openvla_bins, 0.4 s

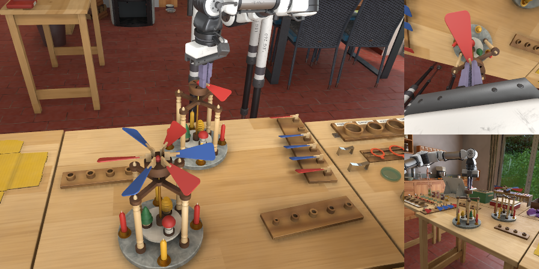R 7 -147 945, -5 80 60, -76 36 -54, 3. Base. Camera 703, 5 -80 -59

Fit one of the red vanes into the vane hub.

128 128 128 128 128 128 42 128 128 128
